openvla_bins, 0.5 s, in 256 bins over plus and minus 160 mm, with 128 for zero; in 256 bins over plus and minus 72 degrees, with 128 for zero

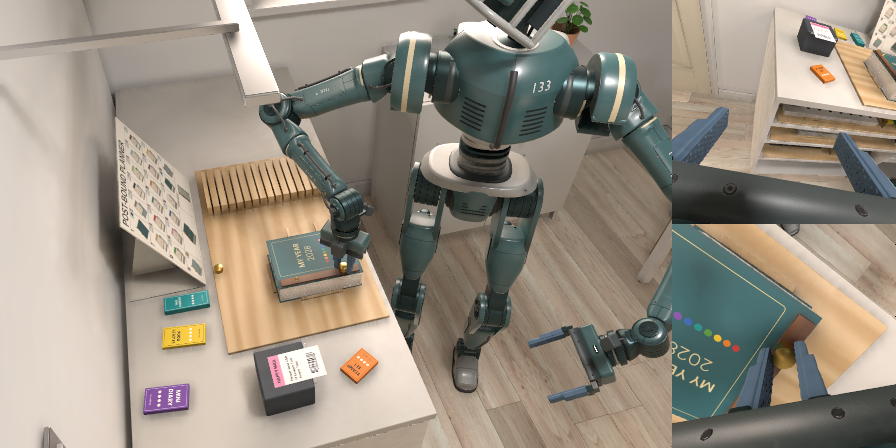R 19 102 1448, -2 70 72, 89 34 -30, 23. L 422 296 1185, -89 36 27, -12 -76 64, 110. Base. Camera 1199, 2 -70 -72

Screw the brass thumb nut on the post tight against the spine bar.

128 128 129 125 199 201 34 128 128 128 128 128 128 255 128 128 128
